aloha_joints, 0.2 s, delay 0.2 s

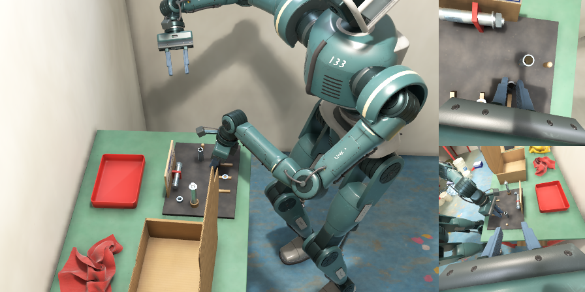R joints 3 75 6 103 -61 76 -57, 418 -342 251, 25 71 -66, 93 -36 -4, 40. L joints 45 0 -75 86 -147 82 37, 406 -125 25, 25 -22 -94, -64 -76 1, 19. Torso joints 432. Base. Camera 919 1006 1413, -29 -62 -73, -89 45 -2
[0.793, -0.005, -1.311, 1.506, -2.569, 1.439, 0.644, 0.17, 0.053, 1.313, 0.100, 1.803, -1.066, 1.323, -0.996, 0.37, 0.432, 0.000, 0.000, 0.000]

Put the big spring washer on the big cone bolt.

[0.814, -0.003, -1.289, 1.543, -2.554, 1.491, 0.672, 0.00, 0.053, 1.313, 0.101, 1.804, -1.065, 1.323, -0.995, 0.37, 0.432, 0.000, 0.000, 0.000]
